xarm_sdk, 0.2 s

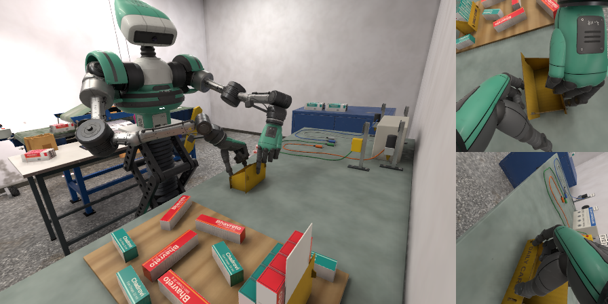R 506 -3 43, 38 2 -92, -6 100 0, 52, tips 15 1 125, 15 93 125, 6 44 74, -10 40 66, -22 40 60. L 570 51 75, -28 20 -94, -33 90 29, 72, tips 15 12 123, 15 -106 124, 6 -43 74, -10 -40 66, -21 -39 59. Base. Camera 965 -585 376, -62 71 -33, 76 64 -5
right.set_servo_cartesian([505.6, -3.4, 43.3, -179.9, 22.4, -176.7])
right.set_gripper_position(464)
right.move_thumb(15.4, 0.7, 124.6)
right.move_index(15.3, 92.6, 125.3)
right.move_middle(6.2, 43.5, 74.4)
right.move_ring(-10.1, 40.4, 66.2)
right.move_little(-21.6, 39.5, 59.6)
left.set_servo_cartesian([569.9, 51.1, 75.0, 162.6, -10.8, -156.2])
left.set_gripper_position(635)
left.move_thumb(15.2, 12.2, 123.0)
left.move_index(15.0, -106.0, 123.6)
left.move_middle(6.2, -43.1, 74.1)
left.move_ring(-9.7, -40.3, 65.8)
left.move_little(-21.1, -39.4, 59.3)
base.move(0.0, 0.0, 0.0)

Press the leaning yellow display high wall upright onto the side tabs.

right.set_servo_cartesian([507.3, -3.1, 42.9, -179.8, 22.4, -176.7])
right.move_thumb(14.8, 0.2, 124.4)
right.move_index(15.2, 92.3, 125.3)
right.move_middle(6.2, 43.7, 75.0)
right.move_ring(-10.4, 40.7, 66.3)
right.move_little(-21.3, 39.5, 59.7)
left.set_servo_cartesian([565.9, 51.0, 74.6, 162.3, -11.2, -156.1])
left.set_gripper_position(632)
left.move_thumb(15.5, 11.5, 122.6)
left.move_index(15.3, -105.8, 123.7)
left.move_middle(6.2, -43.1, 74.0)
left.move_ring(-10.4, -40.3, 65.7)
left.move_little(-20.9, -39.5, 59.2)
base.move(0.1, -0.1, 0.0)
